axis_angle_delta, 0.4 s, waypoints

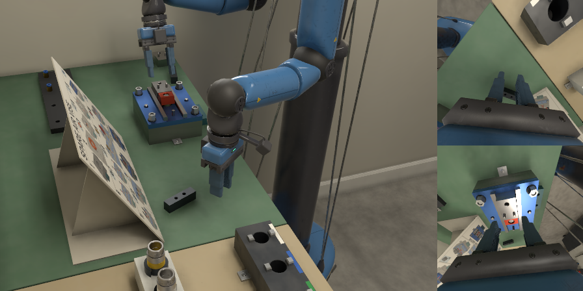R 306 -135 1003, 5 41 -91, -99 12 0, 49. L 362 320 952, 0 0 -100, 86 50 0, 27. Base. Camera 829 1117 1711, -41 -71 -58, -88 47 4

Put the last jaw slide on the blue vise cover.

right position: 0.0 0.0 0.1
left position: 0.0 0.0 0.0
base: -1.6 -1.3 -5.7
